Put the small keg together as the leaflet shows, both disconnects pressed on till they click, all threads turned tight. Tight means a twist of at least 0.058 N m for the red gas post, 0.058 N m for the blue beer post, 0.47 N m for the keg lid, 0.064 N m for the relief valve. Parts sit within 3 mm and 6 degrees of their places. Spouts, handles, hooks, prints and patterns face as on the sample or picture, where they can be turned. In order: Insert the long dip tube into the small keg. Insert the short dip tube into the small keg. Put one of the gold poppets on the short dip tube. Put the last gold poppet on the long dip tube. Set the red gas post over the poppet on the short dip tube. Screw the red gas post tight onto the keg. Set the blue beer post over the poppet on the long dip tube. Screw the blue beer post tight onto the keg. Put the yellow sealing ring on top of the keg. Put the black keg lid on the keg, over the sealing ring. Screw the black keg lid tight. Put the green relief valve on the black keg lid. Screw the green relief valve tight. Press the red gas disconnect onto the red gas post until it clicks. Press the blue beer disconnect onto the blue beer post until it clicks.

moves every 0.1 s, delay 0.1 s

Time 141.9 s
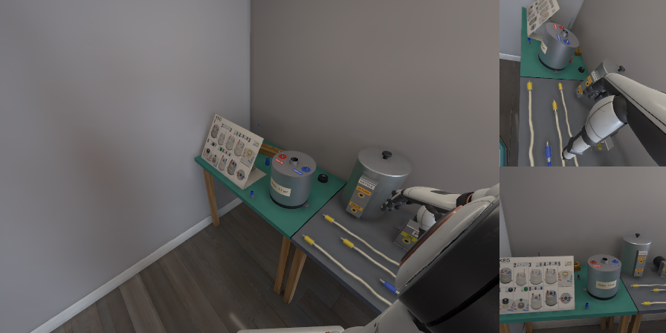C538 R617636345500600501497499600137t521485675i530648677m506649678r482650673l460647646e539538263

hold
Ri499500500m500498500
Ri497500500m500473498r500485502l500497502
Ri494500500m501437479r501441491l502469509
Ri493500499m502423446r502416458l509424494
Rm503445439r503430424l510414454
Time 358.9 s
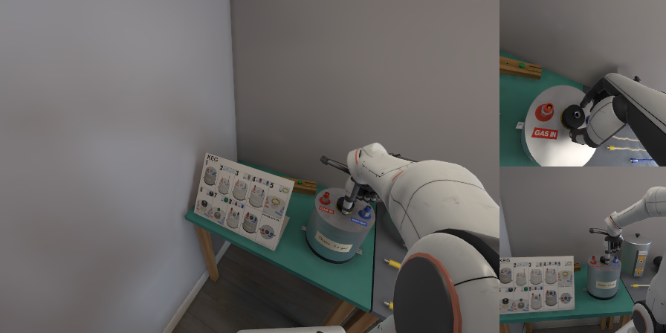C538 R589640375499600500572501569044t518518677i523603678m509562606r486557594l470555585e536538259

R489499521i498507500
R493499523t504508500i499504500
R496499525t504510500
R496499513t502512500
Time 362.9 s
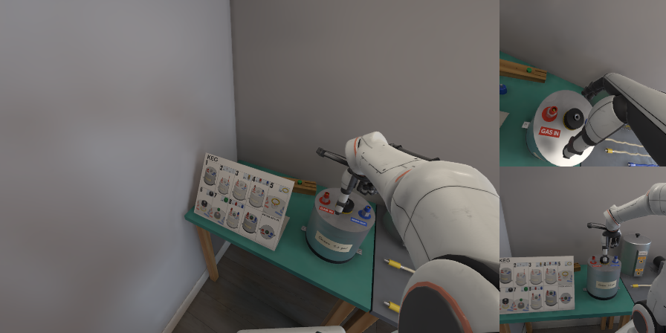C538 R585632374500600500567500575133t521489676i533644678m509643678r486557594l470555585e534539253

R499501500500482500500t500505500i500496500m500495500
R499502499500482501500t500505500i500495500m500495500
R500503499500482501500m500495500
R501503500501482501500t500504500i500496500m500495500
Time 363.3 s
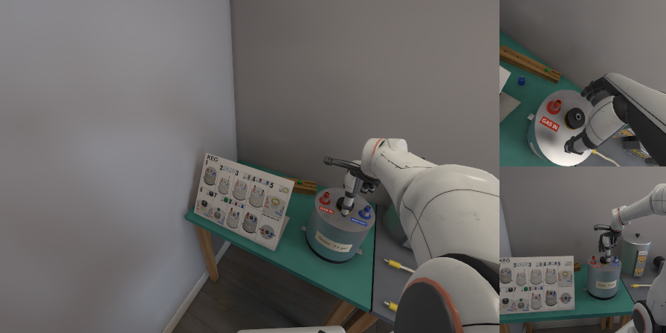C538 R585633374500600500540500592118t521497677i533636678m509636678r486557594l470555585e533539254

R500503500501483501500t500505500i500496500m500495500
R500502499501483500500i500496500m500495500
R500502499500482500500t500504500i500496500m500495500
R500502499500482501500t500504500i500496500m500495500
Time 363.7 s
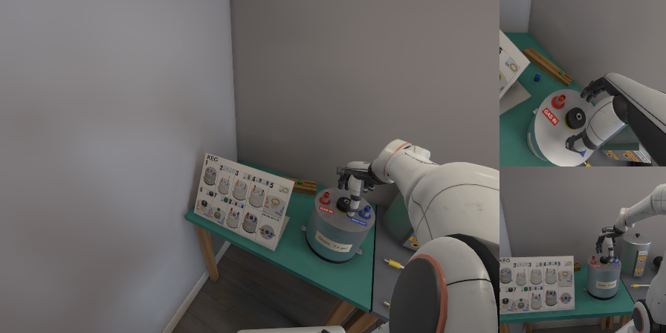C538 R585634374501600500514500599107t521502677i533631678m509630678r486557594l470555585e534538257

R500502500500482501500t500504500i500496500m500495500
R500502500500483501500t500504500i500496500m500495500
R501503500501483501500t500504500i500496500m500495500
R500503499501482501500t500504500i500496500m500495500
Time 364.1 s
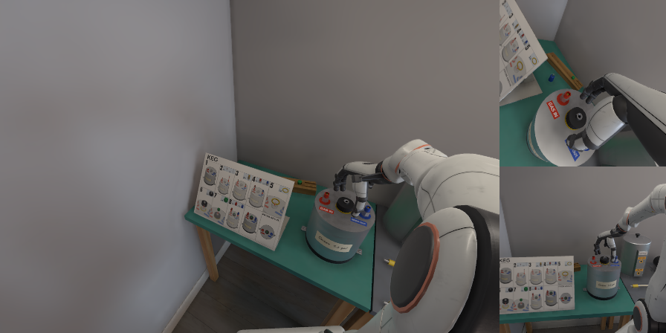C538 R585635374500600501487499599097t521507677i533626678m509624678r486557594l470555585e538538262

R500502499500482500500t500504500i500496500m500495500
R500503500499484500500t500504500i500496500m500495500
R500503500500487501500t500504500i500496500m500495500
R500503499500493501500t500504500i500496500m500495500
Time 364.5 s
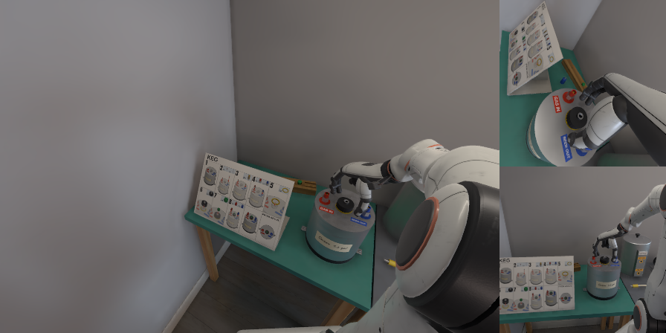C538 R585637374500600501463499593087t521512677i533621678m509617678r486557594l470555585e542539268

R500503499t500504500i500495500m500495500
R500502499t500504500i500495500m500495500
R500502499500500500500t500504500i501495500m500495500
R500503499t500504500i501495500m500495500
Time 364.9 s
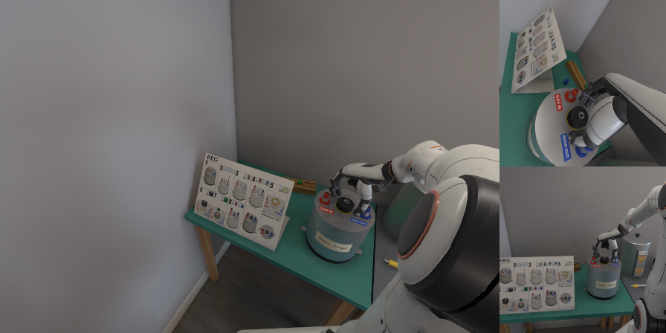C538 R585638374500600501462499592076t521517677i533615678m509611678r486557594l470555585e543539269

R500503500t500504500i500495500m500495500
R500503500t500504500i500495500m500495500
R499503499t500504500i500495500m500495500
Rt500504500i500495500m500495500
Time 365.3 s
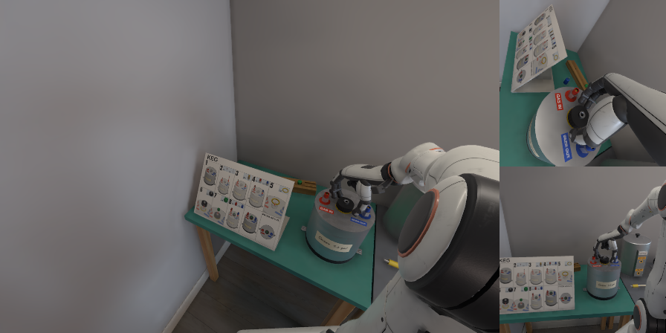C538 R585639374500600501462499592065t521521677i534609678m509605678r486557594l470555585e543539269

Rt500505500i500495500m500495500
Rt500505500i500494500m500495500
Rt500505500i500495500m501500500
Rt500505500i500494500m500501500
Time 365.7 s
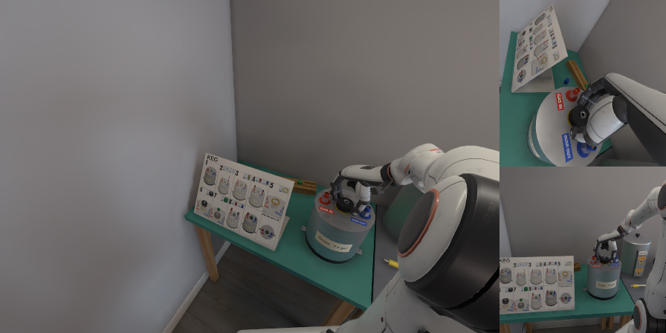C538 R585640374500600501462499592054t521527677i534602678m509601678r486557594l470555585e543539269

Rt500505500i500494500
Rt500499500i500494500
Rt500508499i499496499m500495499r500500499l500500499
Rt502523495i498490497m500489496r500500496l500501497
Rt503537490i498484495m499483494l501500496
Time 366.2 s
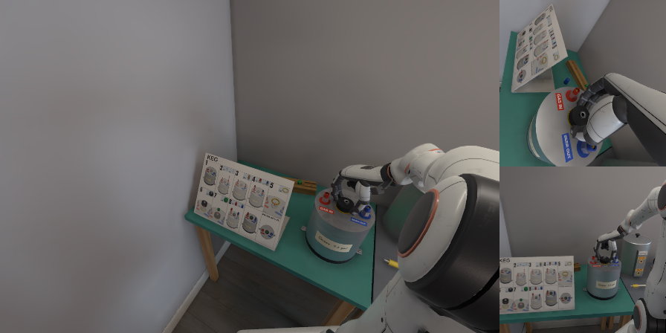C538 R585640374500600501462499592049t521529677i534599678m509601678r486557592l469556583e543539269

Rt504539489i498481495m499482494r500500496l501501496
R500499500t503539489i498480495m499481494r500500496l501501496
Rr500500496
Rm500482494r500501496l501501497
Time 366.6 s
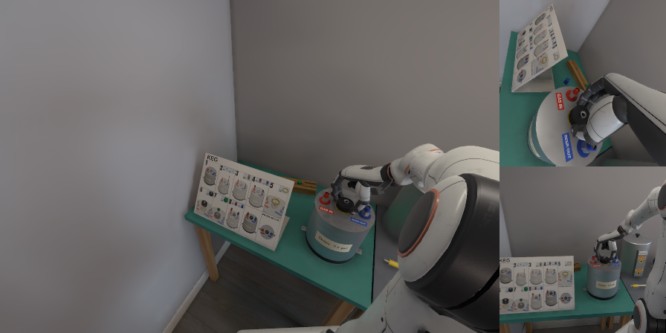C538 R585640374500600501462499592047t521531677i534598678m508599678r486557587l470557578e543539269

R500499500500501500500r500501496l500501497
R500499500500506500500
R500499500500511500500r500501496l500501497
R500499500500513499500
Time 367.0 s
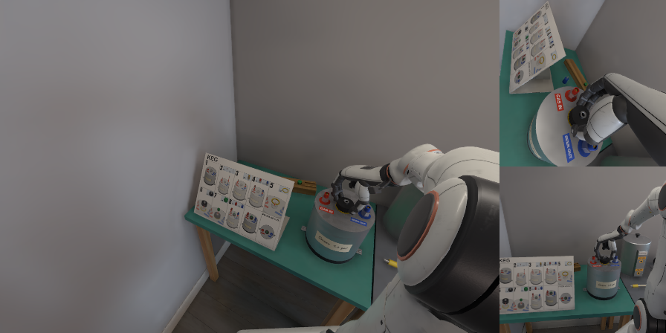C538 R585640374500600500468499595047t521530677i534597678m509600678r486558583l470558575e543539269

R500499500500514499500t504539488r499501497l500501497
R501499500501514500500
R501499500501514500500r499502499
R500499500500514499500
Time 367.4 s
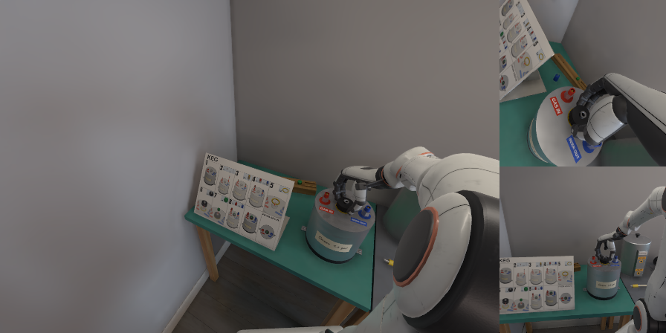C538 R585640374499600501491499600047t521531676i535598678m509600678r486559580l469559572e538538263

R500499500500514499500
R500499500500514499500
R500499500500514499500
R501499500500514499500
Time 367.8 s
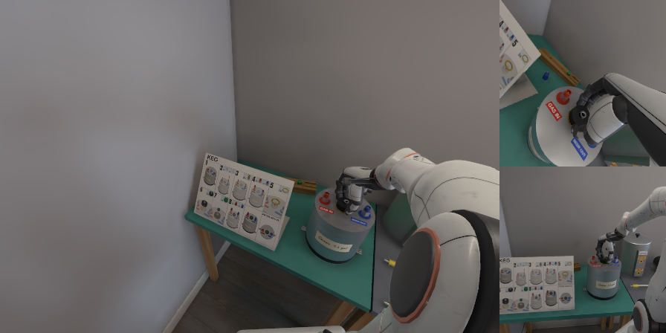C538 R585640374500600501513499599047t521531676i535598678m509600678r485560580l469559572e535538259

R501499500500514500500
R501499500500514500500
R500499500499514499500
R500499500499514499500
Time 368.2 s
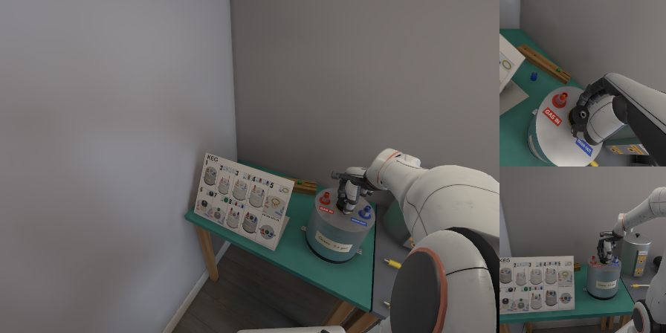C538 R585640374500600500533499594047t521531676i535598678m509600678r485560580l469559572e534538256

R501499500500514500500t505539488r500501499
R501499500500514500500
R501499500500514500500
R501499500500514499500
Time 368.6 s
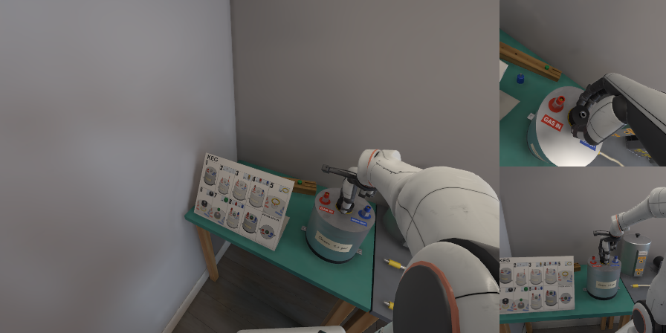C538 R585640374500600501552499585047t521531676i535598678m509600678r486561579l469559572e534538255

R501499500499515499500
R501499500499515500500
R501499500500514500500
R501499500500514500500
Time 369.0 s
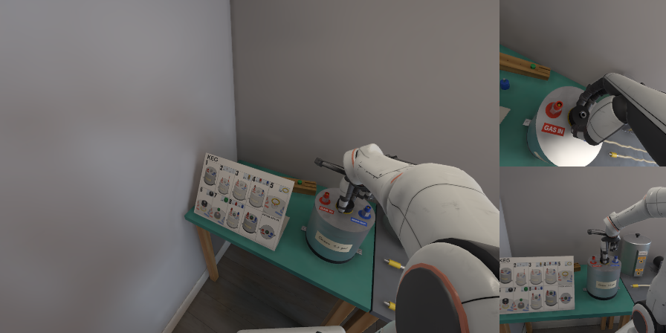C538 R585640374500600501569499572047t521531676i535597678m509600678r486561579l469559572e535538256

R501499500500515500500
R501498500500515499500
R501498500499514499500
R501499500499514500500
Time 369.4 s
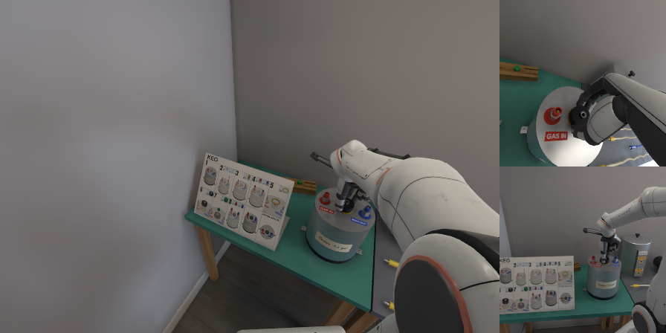C538 R585640374501600500583499556047t520531676i535597678m509600678r486561579l469559572e536538259

R502498499500514500500t507539488
R502498499500509500500
hold
hold
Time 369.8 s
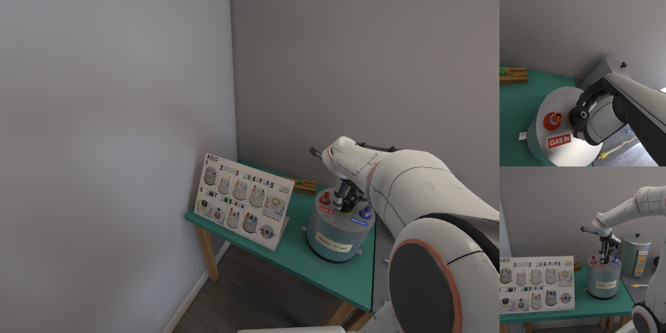C538 R585640374501600500589499545047t520530676i535597678m509600678r486561579l469559572e537538261

R501498499500506500500
R501499499500512500500t508540488i496481494
R501499499500514500500
R502498499499514500500
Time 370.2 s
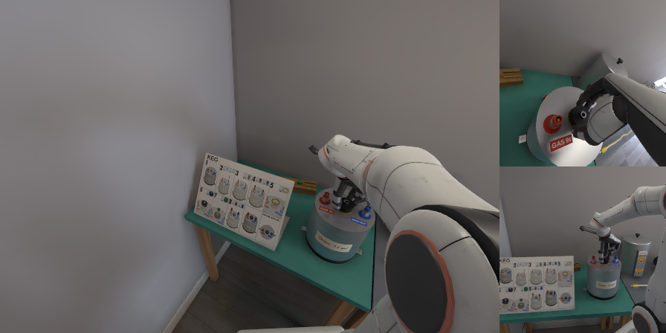C538 R585640374501600501594499534047t520531676i534597678m509600678r486561579l469559572e537538264

R502499499499515500500
R501499499500515500500
R501498499500514500500
R501499499500514500500
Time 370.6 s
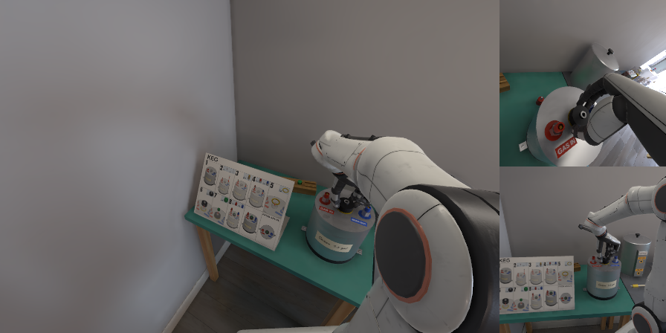C538 R585640374501600500599499516047t520531676i534597678m509600678r486561579l469559572e538539268

R501499499500514500500
R501498498499514500500t510540488
R501498498499515500500
R501499498500514500500
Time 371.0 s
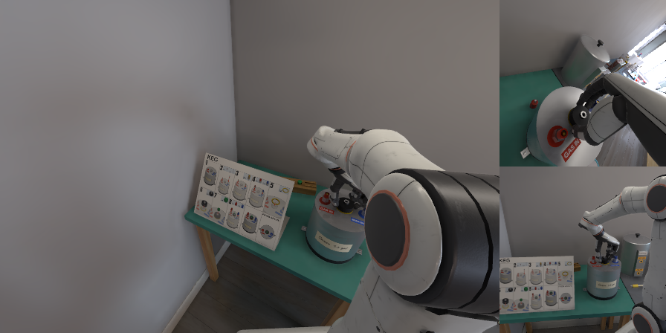C538 R586640374501600500600499495047t519531676i534597678m509600678r486561579l469559572e539540276

R501498498500509500500
hold
Rt512540489
hold
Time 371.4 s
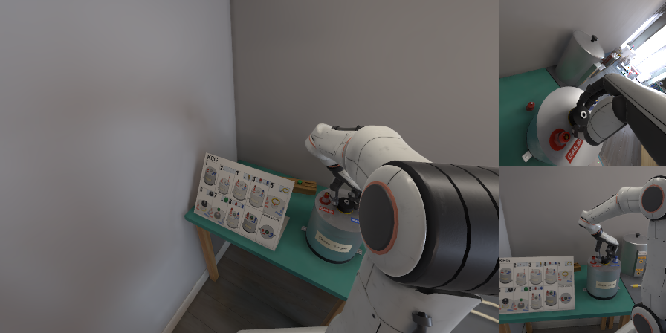C538 R586640374501600499599499489047t519531676i534597678m509600678r486561579l469559572e539540278

Rt509530492i497486496m499486495
Rt503511498i499495499m500495499
Rt499500500i500501500m500501500
Rt499499500i500501500
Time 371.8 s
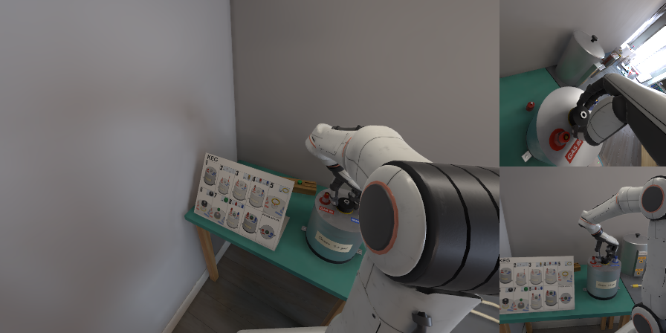C538 R586640374501600499599499489049t519529676i534598678m510600678r486561579l469559572e539540278

Rt500499500i500502500m500502500
R500499498500502501500t501499500i500502500m500503500
Rt501496500i500507500m499507500r500499502l500499502
Rt503496500i500507500m499509499r500496505
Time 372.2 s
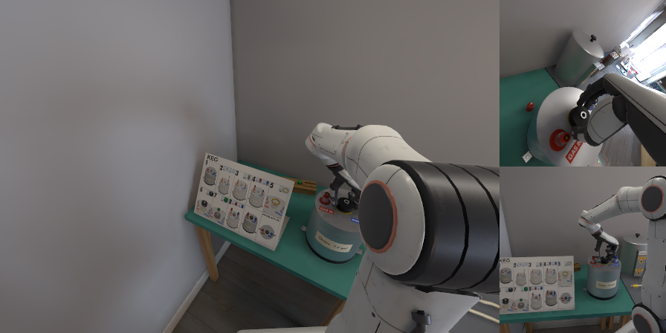C538 R586640374501600500599499487055t519526677i534601678m510602678r486560580l469559572e539540278

Rt502498500m499509499r500497508l501497507
Rt502501500m499509500r500499505l501498505
Rr500500503l502497505
Rm498505501r500500503l501499506
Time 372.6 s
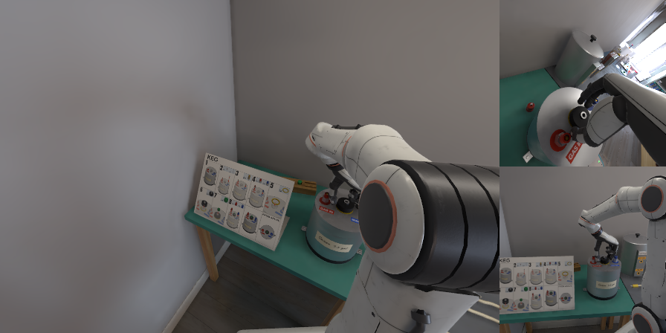C538 R586640375501600500599499487063t521525676i534607678m510610677r486558587l469556579e539540278

hold
Rr500500503l500501504
Rr500500503
R500501496500500500500m499502501r500500503
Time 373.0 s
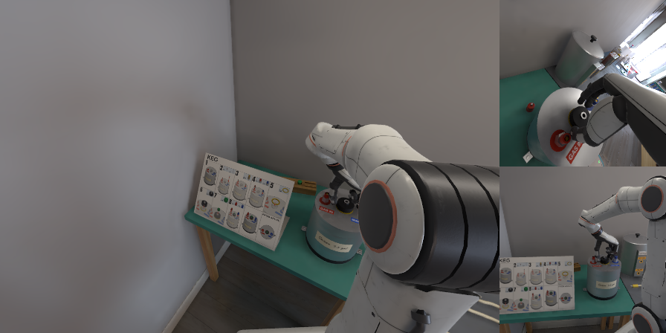C538 R586639375501600500599499488062t521525677i534607678m509610678r486557591l470555584e539540278

R500501496500493500500m499501501r500500503
R500500496499486501500
R499500497499483501500m499500500
R499500498500482501500m500497500
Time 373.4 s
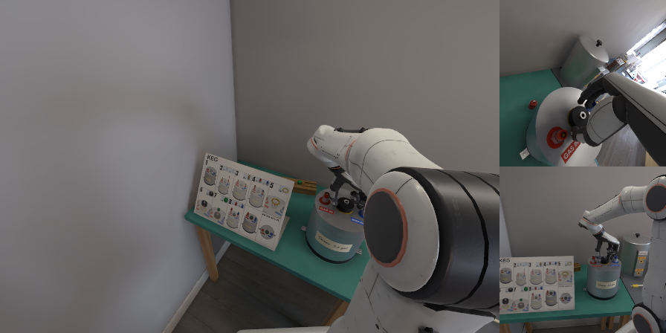C538 R586640374501600499600499505063t521525677i534607678m508611678r486557594l470556584e538539273

R499500498501482501500m501496499
R500499498501482500500
R500499499500482500500
R500499499500482500500
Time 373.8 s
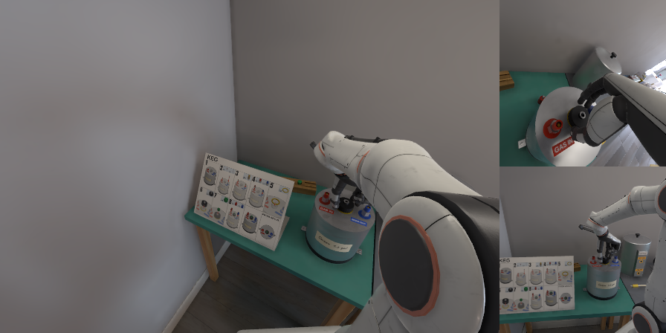C538 R586640374501600499594499533061t521525677i534607678m509608678r486557594l470556584e537538265

R499499499501482500500
R499499498501482501500
R500499499500482501500
R500499499500482501500
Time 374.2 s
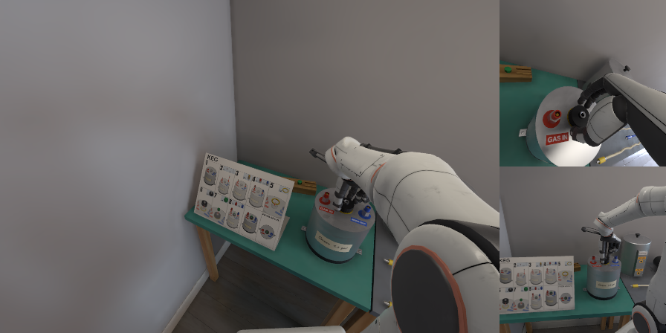C538 R585639374501600499582500558061t521525677i534607678m509608678r486557594l470556584e536538259

R499499499500482500500
R500499499501482500500
R500499499501483501500
R500499499500482501500
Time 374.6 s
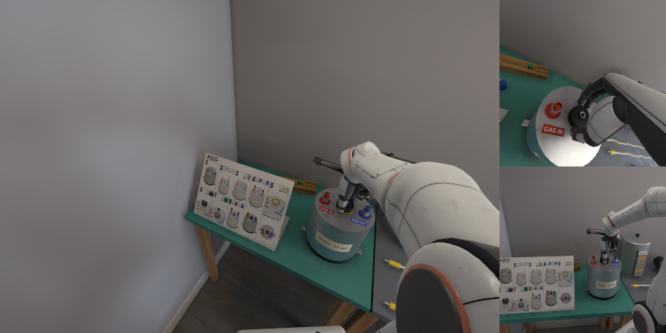C538 R585639374501600500563500578061t521525677i534607678m509608678r486557594l470556584e534538255

R500499499500482501500
R500499499501482501500
R500499499501482501500
R499499499500482501500
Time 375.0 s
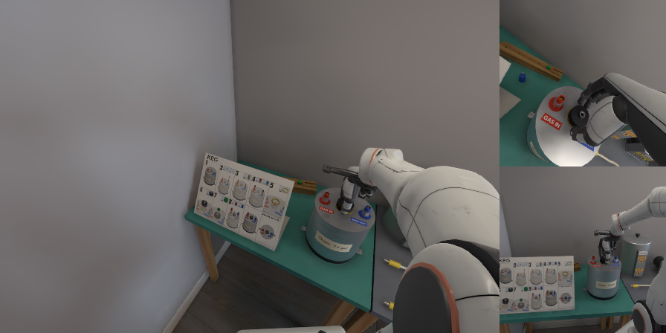C538 R585639374501600500538500592061t521525677i534607678m509608678r486557594l470556584e534538255

R499500500500482501500
R499501500500482501500
R500500500501482501500
R500499499501482501500
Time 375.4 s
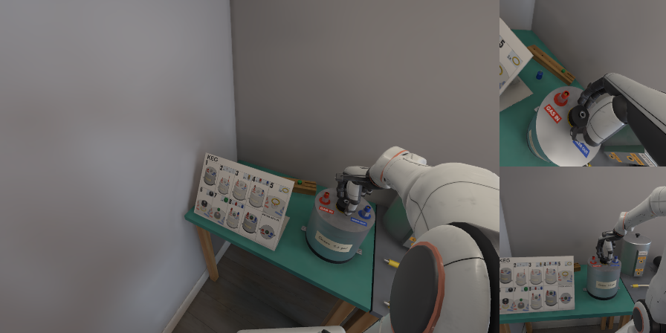C538 R585639374501600500512499599061t521525677i534607678m509608678r486557594l470556584e535538259

R500500499500482501500
R500501500500482501500
R500501500500482501500
R500500499500482501500
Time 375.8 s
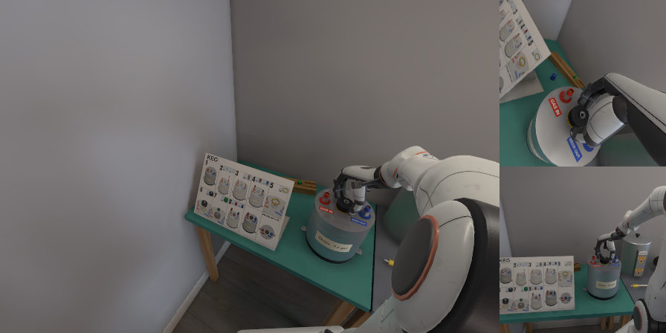C538 R585639374501600501484499599061t521525677i534607678m509608678r486557594l470556584e539538264

R500500499500482501500
R500501500500483501500
R500501500500489501500
hold
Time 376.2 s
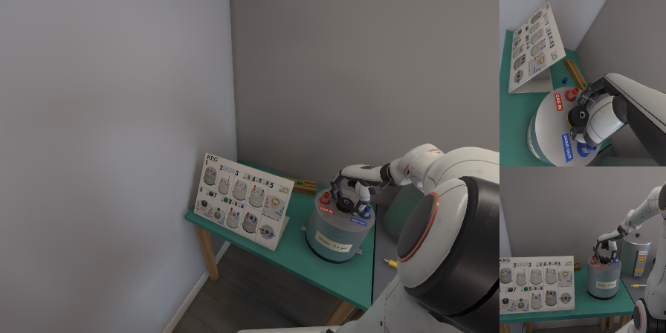C538 R585640374500600501462499592061t521525677i534607678m509608678r486557594l470556584e543539269

R500499499
hold
Rt500503500i499497500m500498500
Rt500505500i499495500m500496500
Ri500495500m500496500
